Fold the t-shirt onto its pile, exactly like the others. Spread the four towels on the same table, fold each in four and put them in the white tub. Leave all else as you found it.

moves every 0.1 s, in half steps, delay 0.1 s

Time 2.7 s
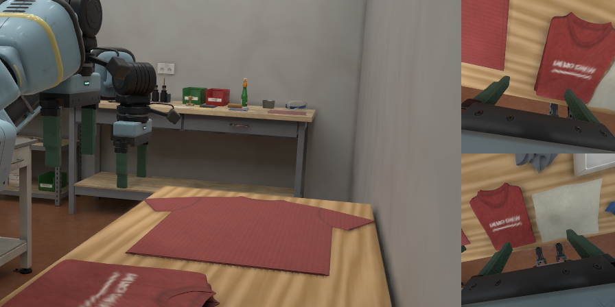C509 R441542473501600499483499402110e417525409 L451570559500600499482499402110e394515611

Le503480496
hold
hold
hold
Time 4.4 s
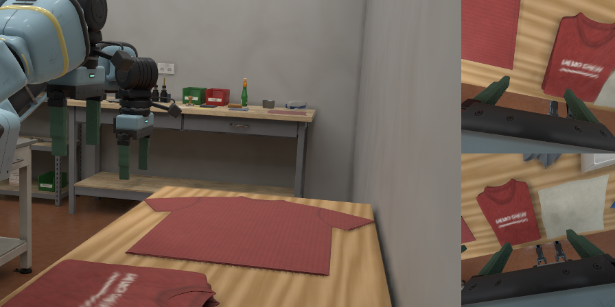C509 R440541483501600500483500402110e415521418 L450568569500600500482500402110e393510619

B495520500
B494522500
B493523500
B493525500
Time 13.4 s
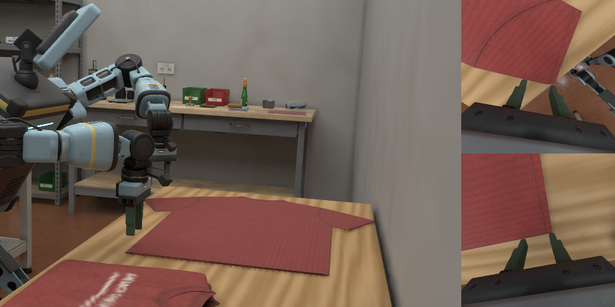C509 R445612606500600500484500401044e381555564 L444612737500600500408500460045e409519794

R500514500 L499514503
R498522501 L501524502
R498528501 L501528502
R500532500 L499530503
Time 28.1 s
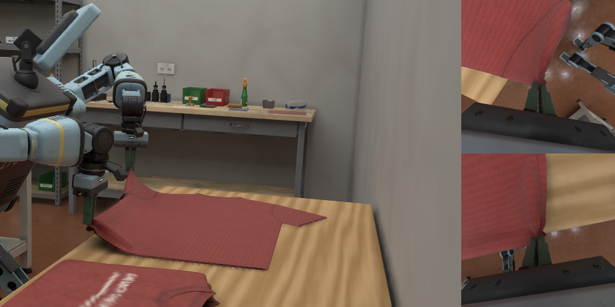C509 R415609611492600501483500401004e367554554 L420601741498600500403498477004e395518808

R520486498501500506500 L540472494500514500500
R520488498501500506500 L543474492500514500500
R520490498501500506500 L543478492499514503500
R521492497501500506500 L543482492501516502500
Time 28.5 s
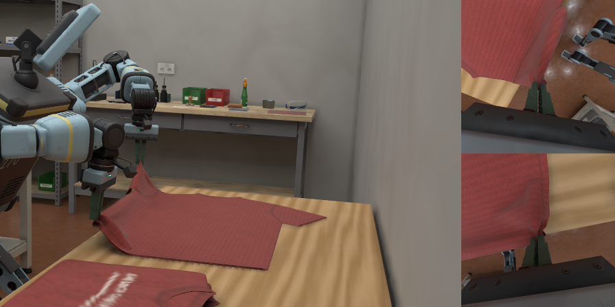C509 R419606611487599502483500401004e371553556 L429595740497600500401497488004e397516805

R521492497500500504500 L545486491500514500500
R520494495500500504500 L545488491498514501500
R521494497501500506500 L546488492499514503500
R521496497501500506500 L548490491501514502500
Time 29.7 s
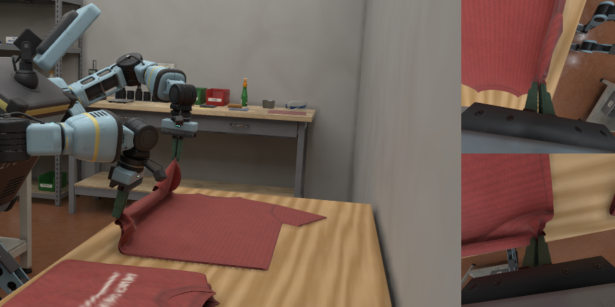C509 R434604609475597504484500401004e383552566 L460590734492600501402492520004e413519788

R517506497500500504500 L537510493500510500500e522526483
R512504498500500504500 L528508493498508501500e518524488
R511504499 L521506497500506500500e513518490
L512504498
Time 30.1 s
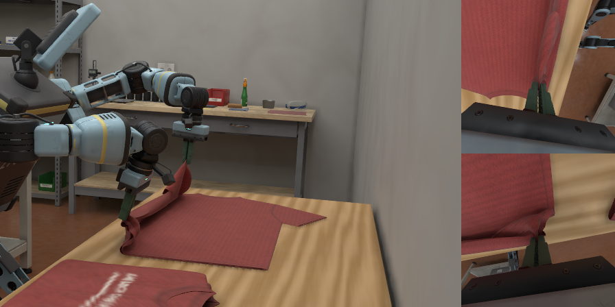C509 R438605609471596505484500401004e386553569 L468592732491600501405491528004e418525784

hold
hold
hold
hold
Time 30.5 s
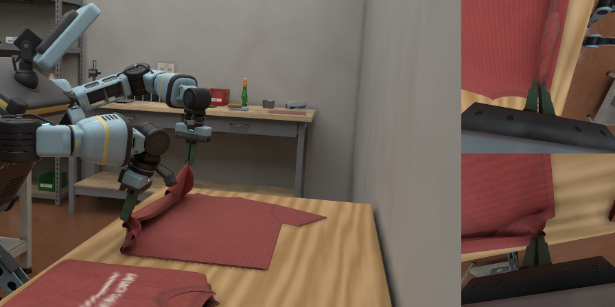C509 R438605609471595505484500401004e386553570 L470592732492600502405492530004e419526783

hold
L498500501
R498500501 L497500502 B501500500
R494500501 L497500502 B502500500
R494500501 L496500500 B503500500
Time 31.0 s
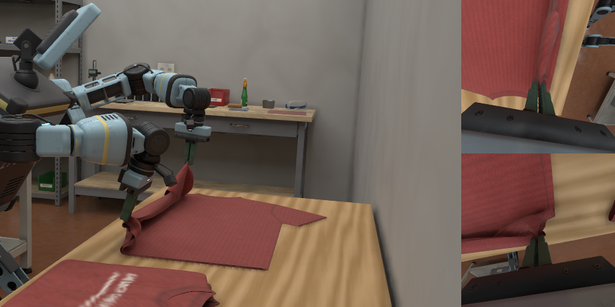C509 R438605609471596505484500401004e386553570 L470592732492600502405492529004e419526783

R491500500 L491500500 B504500500
R489500501 L489500501 B506500500
R488500502 L489500501 B507500500
R488500502 L488500502 B507500501
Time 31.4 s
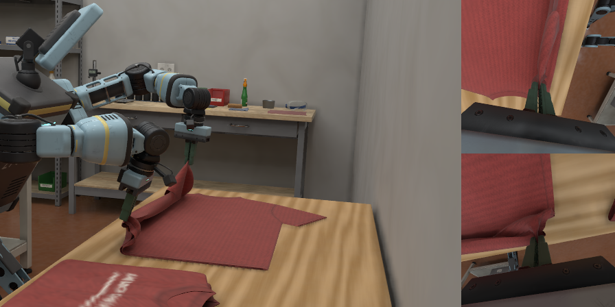C509 R438605609471596505484500401004e387553568 L470592732492600502405492529004e420526784

R485500502 L483500503 B508500501
R481500504 L481500504 B509500500
R479500503 L481500504 B510500500
R479500503 L480500502 B511500500
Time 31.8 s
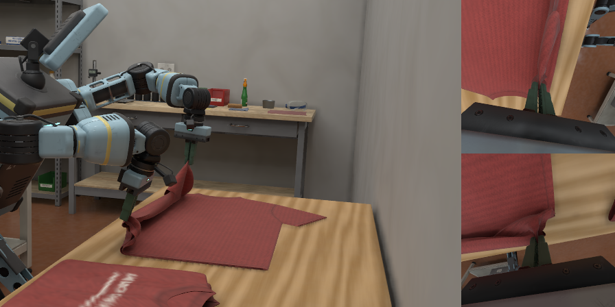C509 R438605609471596505484500401004e389553566 L470592732492600502405492529004e422525786

R479500503501500502500 L479500503498502501500 B512500500
R477500504 L475500505 B512500501
R474500503 L474500503 B513500501
R472500504500502500500 L472500504 B514500500
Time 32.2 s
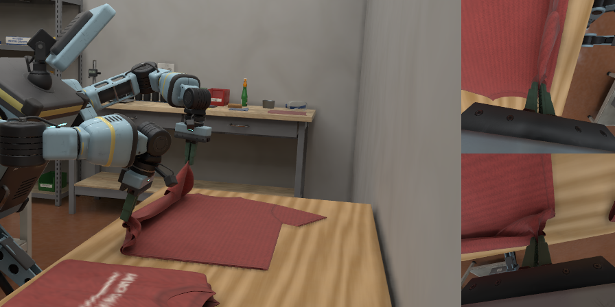C509 R438605609470595505484500401004e391553562 L470592732492600501405492530004e424524789

R472500504 L472500504 B514500500
R471500505 L472500504 B514500501
R468498504 L471500505 B515500501
R468498504 L471500505 B516500501
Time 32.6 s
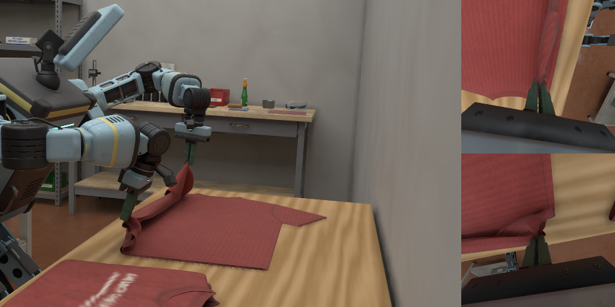C509 R438605609471595505483500401004e394554558 L470592732492600501405492530004e428524791

R468500504e484494488 L470500503 B516500500
R468500504e484494488 L470500503 B516500500
R466500505e484500488 L468500504 B517500501
R466500505e485500490 L467500507 B517500501
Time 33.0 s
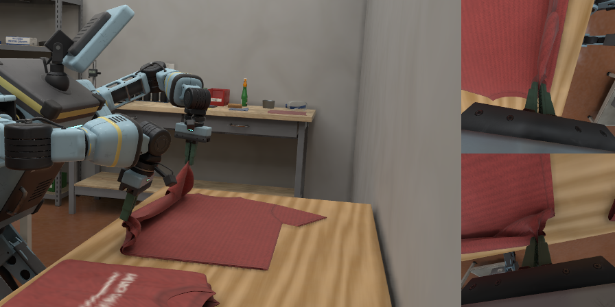C509 R438605608471595505483500401004e397553554 L470592731492600501405492530004e432524794

R468500504 L469500506 B517500500
R466500505 L468500504 B517500500
R466500505 L466500505501502502500 B517500501
R468500504 L468500504 B516500501
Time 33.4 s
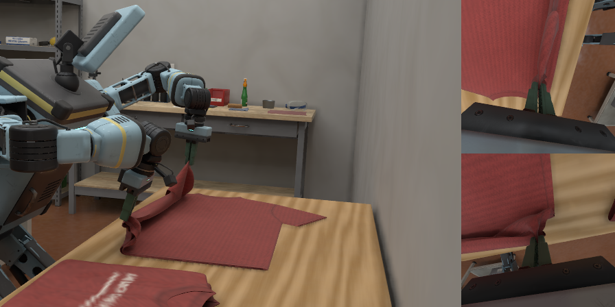C509 R438605608471595505483500401004e401553550 L470592732492600501405492530004e436524796

R466500505 L468500504 B516500501
R466500505 L470500503 B516500500
R469500506 L471500505 B516500500
R471500505 L471502505 B516500501
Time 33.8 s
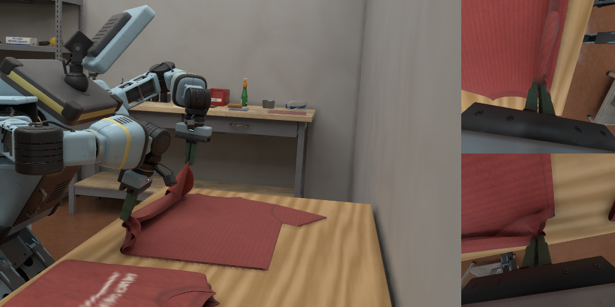C509 R438605608471595505484500401004e405553547 L470592731491600501405491530004e440524798

R470498503 L471500505 B515500501
R471498502 L472500504e489506513 B514500500
R472500504500502500500e487494493 L472500504e491510512 B514500500
R472500504 L472500504 B514500501
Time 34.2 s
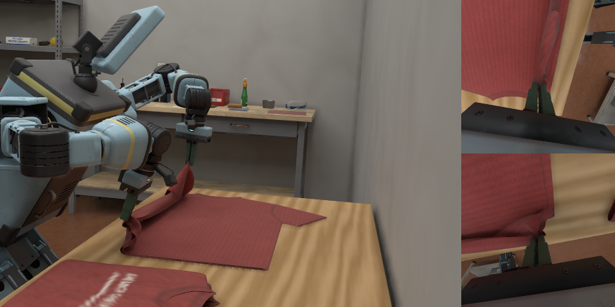C509 R438605608471595505484500401004e409554544 L470592731491600501405491530004e444525800

R475500505 L477500504 B513500501
R477500504 L479500503 B512500500
R477500504 L477500504 B511500500
R479498503 L479500503 B510500500
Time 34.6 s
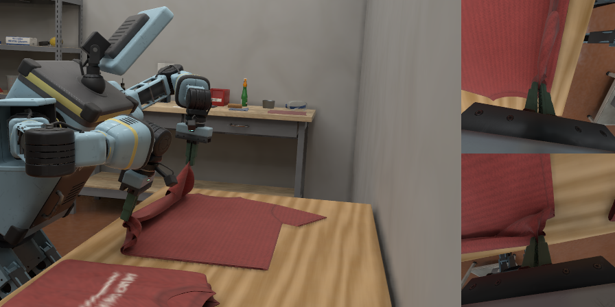C509 R439605608471595505483500401004e412553541 L471592731491600501405491530004e447526801

R480498502 L481500504 B509500501
R483500503 L483500503 B509500501
R485500502 L485500502 B508500500
R488500502 L489500501 B507500500
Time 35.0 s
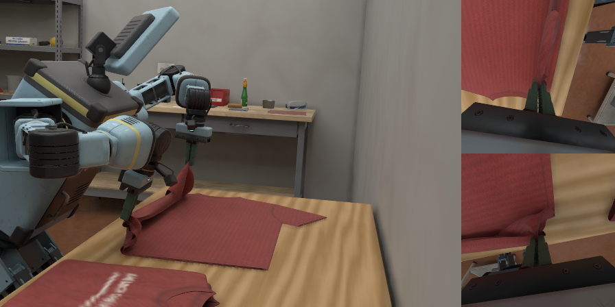C509 R439605608471596505483500401004e415553540 L470592731491600501405491530004e449526802

R488500502 L489500501 B506500500
R489500501 L489500501 B505500500
R494500501 L492500502 B504500500
R496500500 L494498501
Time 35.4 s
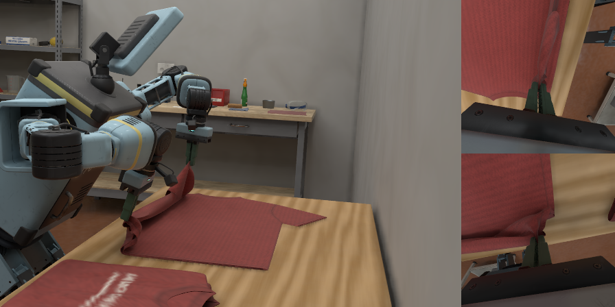C509 R439605608471595505483500401004e416554539 L471592731491600501405491530004e451526803

R496500500 B501500500
hold
hold
hold
hold
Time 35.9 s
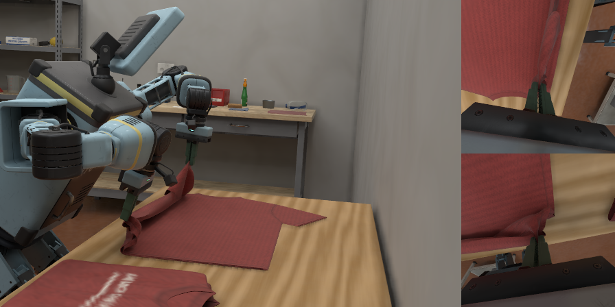C509 R438605608471595505483500401004e416554539 L471592731491600501405491530004e451526803

hold
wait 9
R504500500500500504500 L508502498499502503500
R509500500502500508500 L517504497500506504500
R513500499501500511500 L526508497500510509500
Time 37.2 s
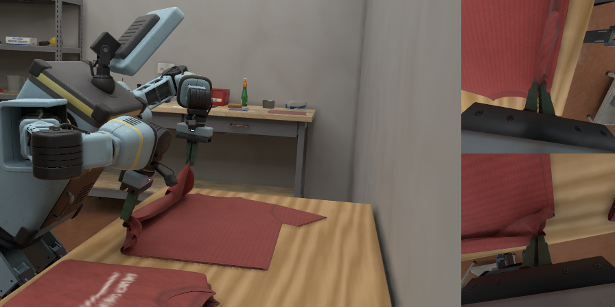C509 R439605608469595505483500401004e417554539 L471592731490600501405490530004e452526803

R515500498502500512500 L530510497500512512500
R518500499503500517500 L534514495500512512500
R520500498503500517500 L534516495500514512500
R520500498503498517500 L534518495500514512500
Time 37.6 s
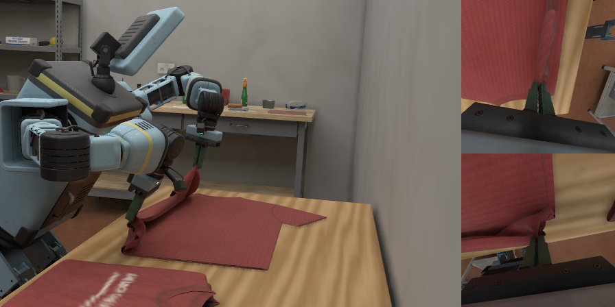C509 R442605608460591507483500401004e421555540 L478595730483598502409483538004e457526798

R518500499503498517500 L531518494500514512500
R518504499503500517500 L529520495500512512500
R519508496503500517500 L529524495498512513500
R519512496503500517500 L528528496497512515500
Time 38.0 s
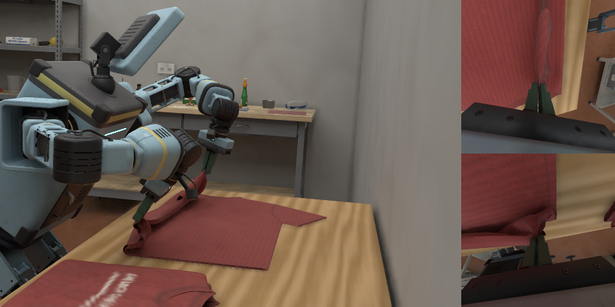C509 R446605608448585509484500401004e426556543 L485599729474596504416475547004e463527792

R518514499503500517500 L526530497499512514500
R517516497503500517500 L523530496499512514500
R515516498503500517500 L520530495498512513500
R515518498502500515500e519508514 L519532496498512513500
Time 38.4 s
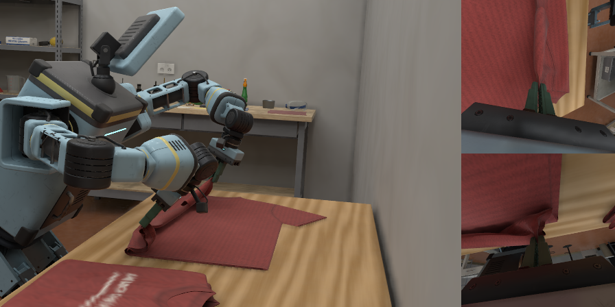C509 R450608607437577511484500401004e431560547 L490605728463593506424466555004e470531786

R513520499502500515500 L517534497498510513500
R511520499502500515500 L514534497497508511500
R509520500502500512500 L510530497497508511500
R507516501502500508500 L506524499498506508500
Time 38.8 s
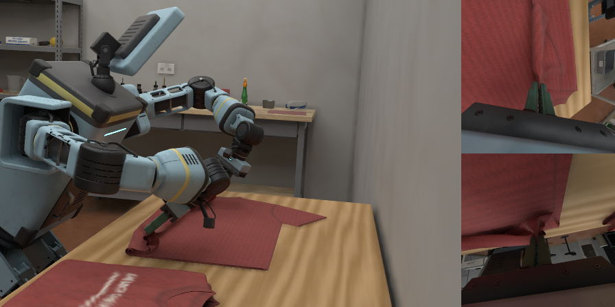C509 R453612607428568512484500401004e436563550 L494613728455589507432460562004e475535780

R504512500499500507500e513500511 L503518498498504505500
R502506499e507490505 L502508499
hold
L500500500
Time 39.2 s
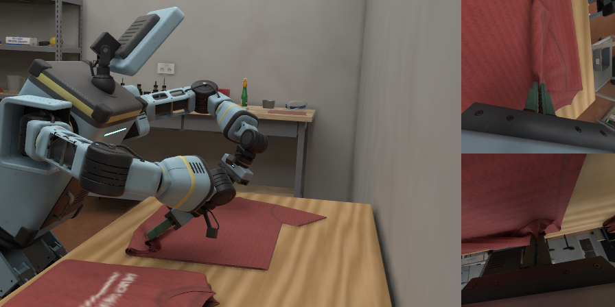C509 R455615607424564512484500401004e438563552 L495617727450587508436458564004e478538778

hold
hold
R497500499501500502500 L498500501
R492500502502500503500 L496500500501500502500
R486500503501500506500 L496502500
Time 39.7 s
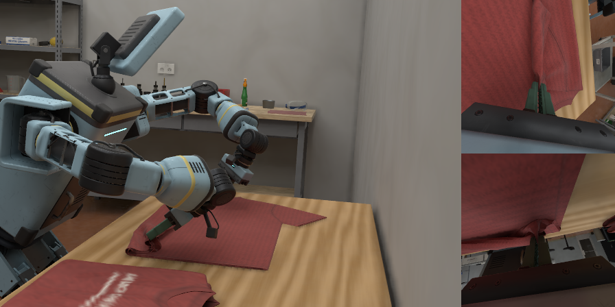C509 R454615607424564512484500401004e438563552 L495617727451587508436458564004e478538778

R483498503501500506500 L495502498502500503500
R483498503501500506500 L493502499500500504500
R481500504501500506500 L493502499500500504500
R480500502502500508500 L494502501
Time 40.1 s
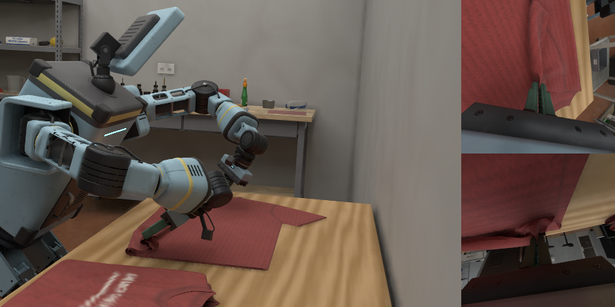C509 R451614607422561513484500401004e437564551 L494617727449585509437456564004e478539777

R482498501502500508500 L494502501501500502500
R488498502501500506500 L496502500501500502500
R492500502 L497502499499500503500
hold
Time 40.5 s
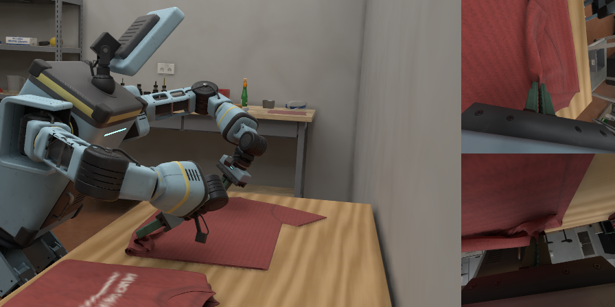C509 R447614608418556514484501401004e436565551 L492618727447584509438454564004e478539777

hold
R500500500
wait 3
R506502499 L502500499501500502500
R514502497 L503500498
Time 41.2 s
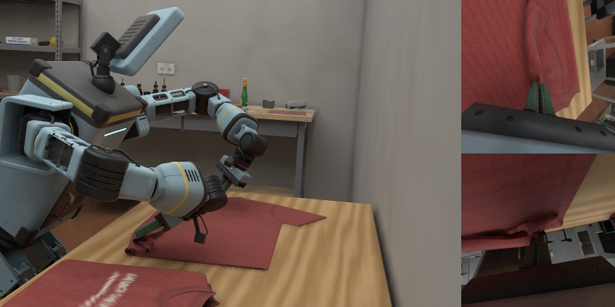C509 R447614608418556514484501401004e436565551 L492618727446584509438454564004e478540777

R524504494e516488512 L506500499
R530504492e523478517 L509500500501500502500
R533504493e524476519 L509502500
R533504493e526480522 L508502498501500502500
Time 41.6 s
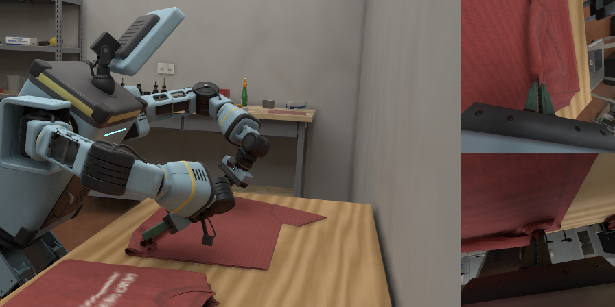C509 R453615607418556514484501401004e439563553 L494618727445583509439453563004e479540776

R533504493e520488519 L508500498499500503500
R532504491497500499500e521490521 L509500500499500503500
R524504494e520488519 L506502499501500502500
R517502497e515486515 L504502500
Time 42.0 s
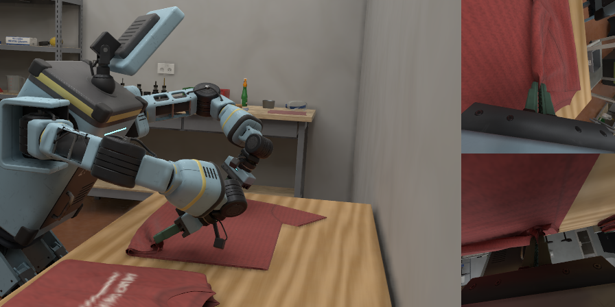C509 R460616605418556513484500401004e444560557 L496618727444582509440452563004e480541774

R508502498e506494506 L502500499
hold
L500500500
hold
hold
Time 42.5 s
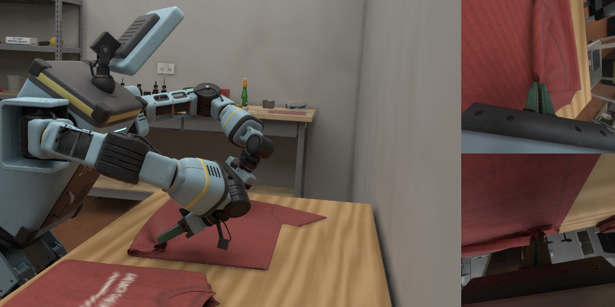C509 R461616605418556513484500401004e445558559 L496618726444582509440451563004e480541774

R500500500500500500536 L500500500501500502536
hold
hold
hold
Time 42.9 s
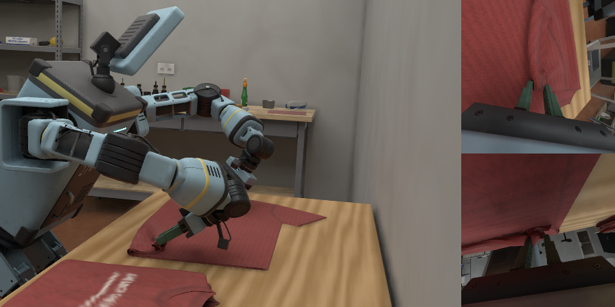C509 R461616605418556513484500401031e445558559 L496618726443582510440451563029e481541773

hold
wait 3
R502500499 L502500499
R511498499 L511496499
R521494497 L521492497
